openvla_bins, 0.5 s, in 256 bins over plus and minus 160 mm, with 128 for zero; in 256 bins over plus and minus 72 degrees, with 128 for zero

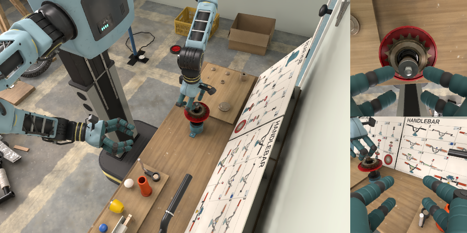R -151 69 832, 97 13 21, 2 80 -60, 39, tips 19 -28 131, 19 28 131, -19 28 131, -19 -28 131. L 66 -48 975, 6 61 79, -55 68 -48, 32, tips 19 24 109, 19 -24 109, -19 -24 109, -19 23 109. Base. Camera 905, -7 -60 -80

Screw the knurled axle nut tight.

128 128 128 128 128 128 89 128 128 128 128 128 128 128 128 128 128 128 128 130 140 118 121 63 45 73 128 128 128 128 128 128 128 128 128 128 128 128 128 128 128
